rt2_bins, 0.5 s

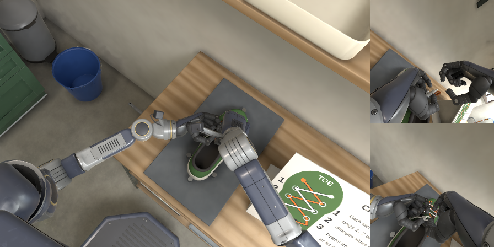R 533 4 182, -4 13 -99, 96 28 0, 10, tips 18 29 106, 18 65 108, 6 43 74, -10 41 66, -21 39 59. L 532 4 152, 10 -99 1, -99 -10 10, 10, tips 17 -29 107, 17 -65 108, 7 -44 70, -10 -41 63, -22 -41 56. Base. Camera 197 -62 1011, 32 18 -93, 62 -78 6

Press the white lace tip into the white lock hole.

0 127 123 131 128 128 128 228 128 128 128 128 128 128 128 128 128 128 128 128 128 128 128 127 133 130 130 129 128 229 128 128 128 128 128 128 128 128 129 128 129 130 129 130 130 128 128 128
